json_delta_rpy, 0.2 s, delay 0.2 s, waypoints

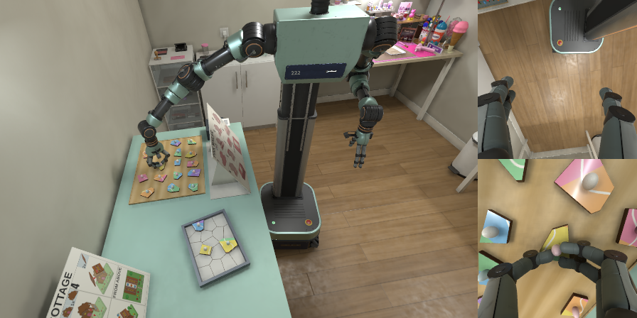R 153 -743 17, 0 0 -100, 60 -80 0, 6, tips 0 -13 130, 12 12 131, -12 8 130. L 172 242 85, 0 -3 -100, -100 7 0, 126, tips 0 75 145, 12 -74 147, -12 -74 147. Base. Camera 1074 -250 930, -72 -6 -69, -3 100 -5

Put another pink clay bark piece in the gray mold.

{"right": {"position": {"x": 0.1, "y": -2.0, "z": 6.0}, "rotation": {"roll": 0.0, "pitch": -0.2, "yaw": -0.3}, "grip": 0.00, "thumb": {"thumb_x": 0.0, "thumb_y": 2.8, "thumb_z": -2.3}, "index": {"index_x": 0.0, "index_y": -3.8, "index_z": -2.0}, "middle": {"middle_x": 0.0, "middle_y": -1.9, "middle_z": -0.1}}, "left": {"position": {"x": 0.4, "y": 0.3, "z": -0.5}}, "base": {"forward": 0.0, "left": 0.1, "turn_left": 0.0}}
